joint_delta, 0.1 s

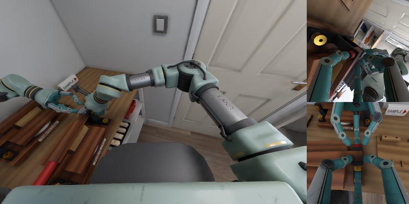R joints 89 -9 -95 94 -127 53 -42, 398 310 145, 12 69 -72, 79 -50 -35, 38, tips 0 -24 147, 21 12 147, -28 17 147. L joints 68 75 -76 79 -70 110 -75, 406 376 151, -13 -86 -50, 82 -38 43, 38, tips 0 24 147, 29 -17 149, -21 -12 147. Torso joints 385. Base. Camera 102 3 556, 64 -1 -77, -1 -100 0

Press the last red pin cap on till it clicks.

R491496502493490487502484t500500500i500500500m522487494 L491496500506519493500485t500500500i487507498m500500500 B500500500
